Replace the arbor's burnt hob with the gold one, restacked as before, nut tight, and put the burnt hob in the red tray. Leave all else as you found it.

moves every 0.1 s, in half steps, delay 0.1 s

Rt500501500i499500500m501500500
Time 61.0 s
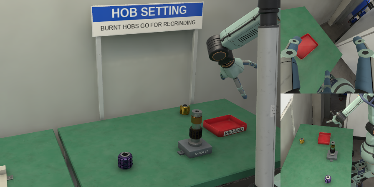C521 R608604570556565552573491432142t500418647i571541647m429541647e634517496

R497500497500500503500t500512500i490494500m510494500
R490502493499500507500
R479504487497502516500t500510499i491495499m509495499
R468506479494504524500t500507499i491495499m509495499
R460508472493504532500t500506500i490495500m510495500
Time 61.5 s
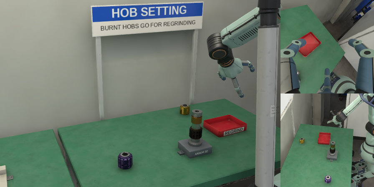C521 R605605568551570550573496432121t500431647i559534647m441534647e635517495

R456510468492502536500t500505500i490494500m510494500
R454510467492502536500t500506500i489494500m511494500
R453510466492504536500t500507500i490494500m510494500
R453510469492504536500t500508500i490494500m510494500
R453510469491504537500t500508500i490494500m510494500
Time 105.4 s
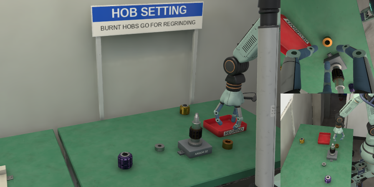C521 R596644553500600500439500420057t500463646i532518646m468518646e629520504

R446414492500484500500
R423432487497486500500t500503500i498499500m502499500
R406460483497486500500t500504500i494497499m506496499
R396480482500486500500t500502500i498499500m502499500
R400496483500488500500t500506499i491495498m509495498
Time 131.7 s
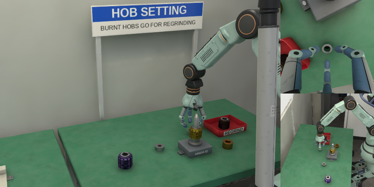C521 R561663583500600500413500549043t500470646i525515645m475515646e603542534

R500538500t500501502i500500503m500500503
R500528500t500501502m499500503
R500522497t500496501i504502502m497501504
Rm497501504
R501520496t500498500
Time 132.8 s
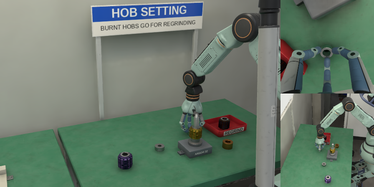C521 R560669584499600502413499549029t500473646i519512646m484509641e601545536

R501506496496496499500
R501490496496492499500
R501460496497484500500i495496498m501499502
R500428497500476500500t500503499
R501408499500472500500t500503500i496498499m503498499
R500402500499470499500t500500502i501500502m500500502
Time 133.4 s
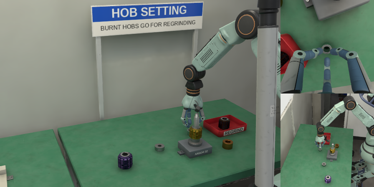C521 R560661583500600501408499539022t500478645i515509644m484509644e604541533

R500420500499474499500t500500502i501500503
R499460499t500502501i500500502m500500502
Rt500504500i497499501m502499501
R499502501500500500500t500505500i496498500m503498500
Rt500504500i496498500m504498500
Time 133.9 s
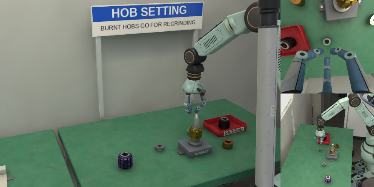C521 R560645583500600500403500523019t500481646i514508647m484509646e608535527

Rt500504500i496497500m504498500
Rt500504500i496497500m504498500
Rt500504500i496497500m504498500
Rt500504500i495497500m504498500
Rt500504500i495497500m504498500
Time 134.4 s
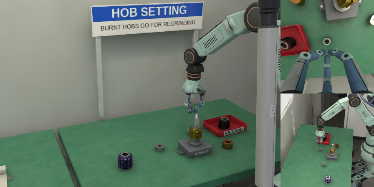C521 R560645583500600500403500522006t500488646i508505647m489506647e608535527

Rt500500501i500501500m499500500
R500508500t500485500i515509499m487508500
R500522500t500477500i523514499m480512500
R500544500
R500564500
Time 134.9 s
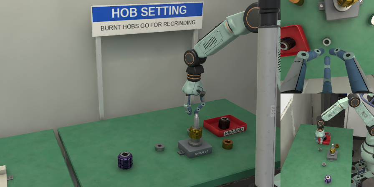C521 R560647583500600500403500522025t500477647i516510646m482510647e608535528

R501562499t500496500i505503500
R501544499
R501522499
R500508500
hold
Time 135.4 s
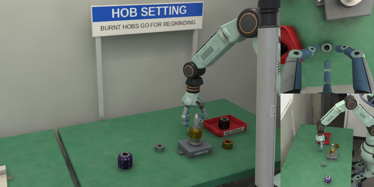C521 R561660583500600500403500522050t500466647i529517647m472517647e604540533

hold
R501512501
R501524501
R500538500
R500544500
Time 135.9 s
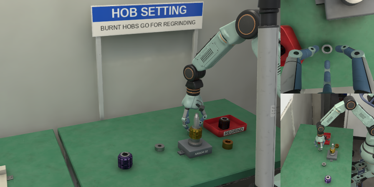C521 R561664583500600500403500522050t500466647i529517647m471517647e603542534

R500540500
R500528500
R500514500
hold
hold
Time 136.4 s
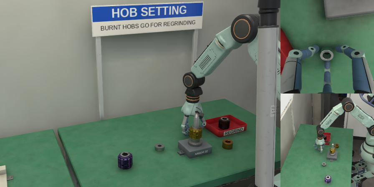C521 R561671583500600500403500522050t500466647i529517647m471517647e601546537

R500500500t500506500i496497500m505497500
hold
Rt500506500i496497500m505497500
Rt500506500i496498500m505497500
Rt500506500i496498500m505497500
Rt500506500i496498500m505497500
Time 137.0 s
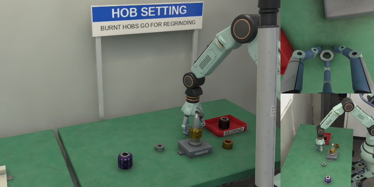C521 R561671583500600500403500522036t500475647i524514647m478513647e601546537

Rt500500499i496498500m501499500
Rt500499499i496497500
Rt500509496i492495496m510493495
Rt500517494i484491492m519489490
Rt500517494i484491492m520489490
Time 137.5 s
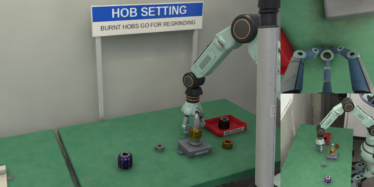C521 R561671583500600500403500522030t500477646i520511647m480511647e601546537

Ri484491492
hold
hold
R500486500500496500500t500514494i484490491
R500468500500490500500
R500440500500480500500
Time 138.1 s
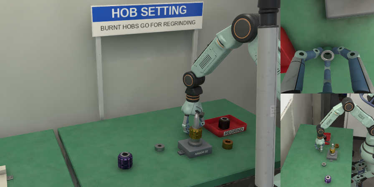C521 R561669583500600500402500520029t500478646i520512646m480512647e601545537

R500414500500474500500
R500396500500470500500t500516493i482489490m521487489
R500394497499466499500t500518492i480487489m523486487
R500398494499464499500t500520491i478486487m525484485
R499406486500464500500
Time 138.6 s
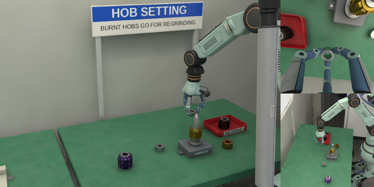C521 R561644583500600500400500493029t500478646i520512646m481512647e608535528

R499426480500468500500
R500446473499474499500
R499462462499476499500
R497466446500474500500
R496476424500470500500
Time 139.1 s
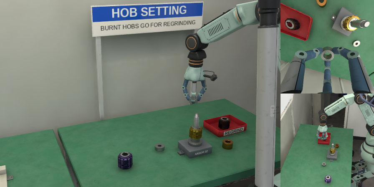C521 R560627573500600500407500463028t500479646i520511646m481512647e615526516

R496486402500466500500
R497496401500466500500
R496502408499470499500
R496504432497480500500
R499502459497488500500
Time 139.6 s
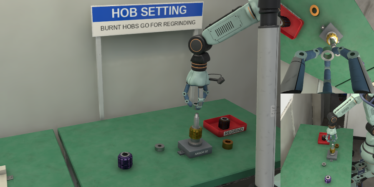C521 R560625549500600501421500439028t500479647i520512646m481512647e622521505

R500502482
R500500494500498500500
hold
hold
R499510501
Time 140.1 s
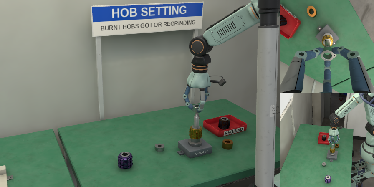C521 R560626546500600500423500436028t500479647i520511646m481512647e623520504

R500520503
R500528503
R500534500
R501540499
R500542500
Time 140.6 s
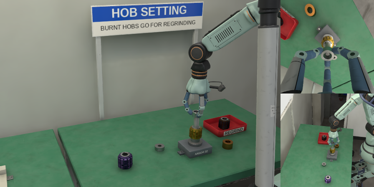C521 R560633546500600500423500436028t500478647i520511646m481512646e620521506

R499544501
R499540501
R500530500i477487486m523484485
R500522500t500515493i482490490m518488490
R499512501t500505498i494496497m506496497
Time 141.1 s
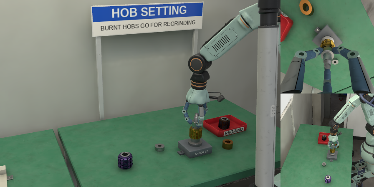C521 R560643546500600500423500437028t500478647i520511646m481512646e616524509

R499504501t500499500i501500500m499501500
Rt500497500i502501500m497502500
Rt500495500i504502500m496502500
Rt500490500i508505500m491504500
Ri508505500m493503500
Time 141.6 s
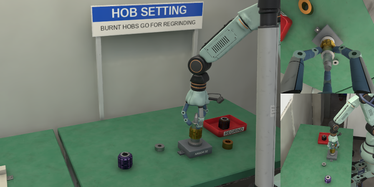C521 R559644547500600500423500437037t500474647i524513646m478514646e615524510

Rt500495500i503503500
Rt500499500
Ri498499500
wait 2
R500488500500496500500i501500500m499500500
R500470500500490500500
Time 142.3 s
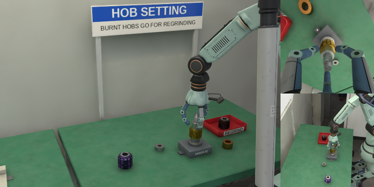C521 R560644547500600500423500436049t500467647i528516646m472516647e615524510

R500446500500484500500
R503428500500478500500
R506428500500476500500
R511440502499478499500
R520464505499482499500
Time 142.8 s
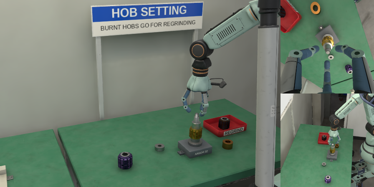C521 R561626547500600500437500422050t500467647i529516646m471516647e623520504

R534486507500482500500t500496500i503502500m497502500
R557498511500478500500
R579504514500474500500t500496500i503502500m497502500
R591512515500470500500
R593518516500468500500
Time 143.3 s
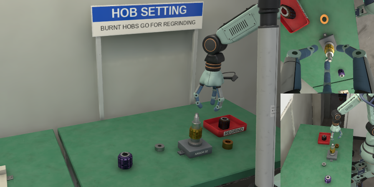C521 R576625550499600500454500411058t500463647i532518646m468518647e630518499

R574524513501470499500
R556530510500472497500
R541536508500474497500
R533544505501476499500
R526566504501474499500
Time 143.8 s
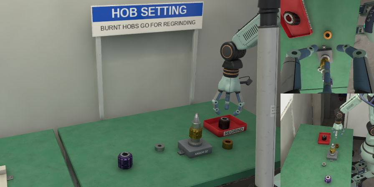C521 R593633553500600500479499402059t500462647i532518646m467519647e634517496

R520584505500470500500
R510590504500468500500
R504586501500472500500
R501562499501480499500
R500536500503488500500
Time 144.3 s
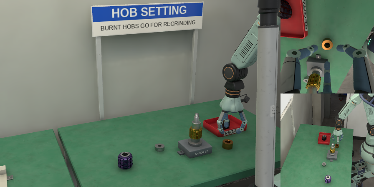C521 R596656554500600499507499400059t500462647i533518646m467519647e625523512

R500516500
R501504499
hold
hold
R499512501
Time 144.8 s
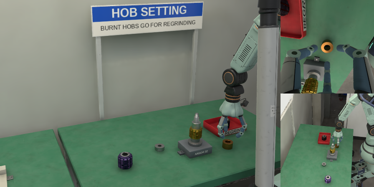C521 R596658553500600500509500400059t500462647i533518646m467519647e624523513

R499526501
R500540500
R500546500
R500540500
R500530500
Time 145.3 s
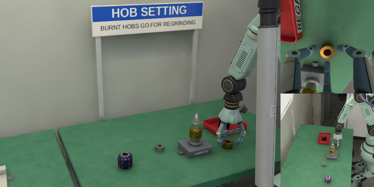C521 R596668553500600500509500400059t500462647i532518646m467519647e620527520

R500516500
hold
hold
Rt500506500i496498500m505498500
hold
Rt500506500i496498500m504497500
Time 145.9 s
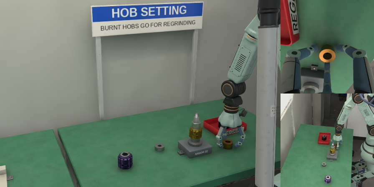C521 R596670553500600500509500400057t500463647i532518646m468518647e618529523

Rt500506500i496498500m504497500
Rt500506500i496498500m504497500
Rt500506500i496498500m505498500
Rt500501500i496498500m505498500
Rt500502499i499499500m501499500
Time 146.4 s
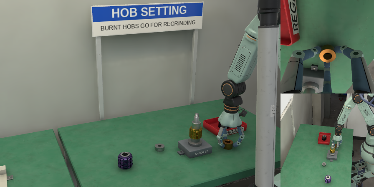C521 R596670553500600500509500400041t500473647i526515647m475515647e618529523

Rt500511496i489493496m512493495
Rt500520491i478487489m522487488
Rt500525488i471483483m529483482
hold
hold
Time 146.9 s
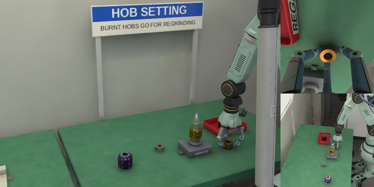C521 R596671553500600500509500400037t500475646i524514646m477513646e618529523

Rm528485484
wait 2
R500486500500498500500
R500468500500494500500
R500440500500490500500
R500412500500486500500
R501396499500484500500
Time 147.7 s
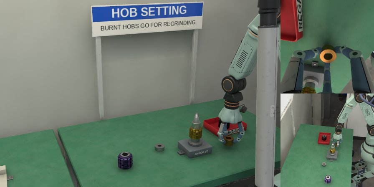C521 R596661554500600500514500401037t500476646i525514646m477513646e624523513

R499392499500484500500
R491394498499482499500
R483400498497480500500
R476422497499480501500
R471448496500484500500
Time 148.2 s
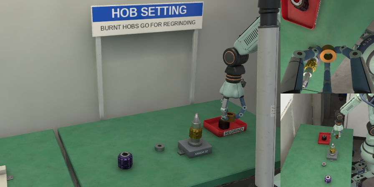C521 R594633553500600500531500405037t500476646i525514646m477513646e634517495

R460462494499480499500
R444468490499474499500
R423478487500470500500
R407488484500466500500
R401496481499466501500
